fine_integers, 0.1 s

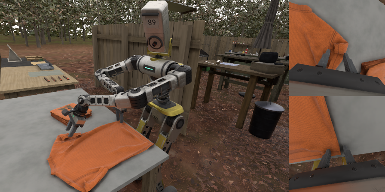R 268 -90 796, 0 7 -100, 5 -100 -7, 39. L 596 -59 832, 42 -20 -88, 3 -97 23, 42. Base. Camera 733 772 1347, -57 -74 -35, -80 60 6
26813,-9037,79585,-30699,-811,26,3888,59637,-5926,83242,28464,1171,6249,4237,0,0,0

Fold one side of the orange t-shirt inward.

26809,-9044,79359,-30697,-814,24,3888,60220,-6291,81628,28494,1561,6302,4237,-5,-1,0
